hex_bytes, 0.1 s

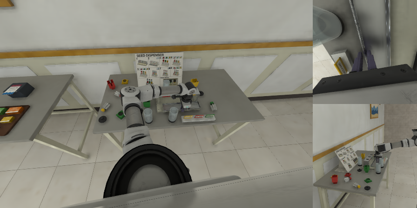R 204 672 470, 1 100 0, -8 0 100, 13. Base. Head -8 52. Camera 705, 0 79 61, 100 0 0

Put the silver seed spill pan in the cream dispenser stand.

800800800800800800FEE800800800800800
